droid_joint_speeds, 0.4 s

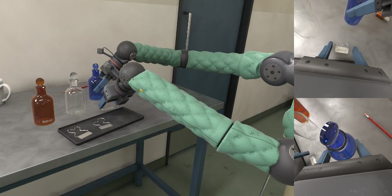R joints -9 84 19 108 63 -65 -145, 720 -725 52, 65 -19 -73, -28 -96 0, 69. L joints 73 -21 -63 61 70 -65 164, 731 -585 27, 3 -70 -71, -100 -4 0, 63. Torso joints 470. Camera 1156 163 376, -59 -72 -35, -78 62 5

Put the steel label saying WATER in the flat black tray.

[0.00, 0.00, 0.00, 0.00, 0.00, 0.00, 0.00, 0.42, -0.01, 0.00, 0.00, -0.01, 0.00, 0.01, -0.01, 0.43, 0.001]
